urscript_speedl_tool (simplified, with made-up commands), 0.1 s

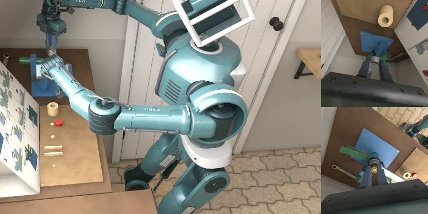R -295 874 1327, 0 100 0, 84 1 -54, 16. L -257 893 1159, -16 70 69, -97 1 -23, 27. Base. Camera 1040, 10 64 76, 99 -16 0

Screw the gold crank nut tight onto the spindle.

right: speedl(in_tool([0.000, 0.000, 0.000, 0.00, 0.00, 0.14]), a=5)
right: rq_move(255)
left: speedl(in_tool([0.000, 0.000, 0.000, 0.00, 0.00, 0.00]), a=5)
left: rq_move(200)
set_base([0.000, 0.000, 0.00])
